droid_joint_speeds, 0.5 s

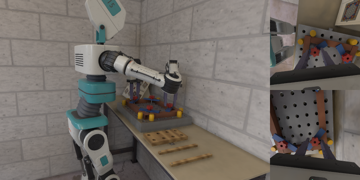R joints 61 50 -55 106 -105 106 164, 449 -265 119, 0 0 -100, 90 -44 0, 52. L joints 95 16 -98 111 92 -82 -165, 345 8 118, 0 0 -100, 98 17 0, 51. Torso joints 388. Base. Camera -353 -1058 424, 54 82 -19, 84 -54 3

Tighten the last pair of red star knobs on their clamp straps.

[0.04, 0.02, -0.07, 0.00, 0.02, -0.05, -0.95, 0.60, 0.00, 0.00, -0.01, 0.00, -0.01, 0.01, 1.07, 0.60, 0.004, 0.000, 0.000, 0.000]
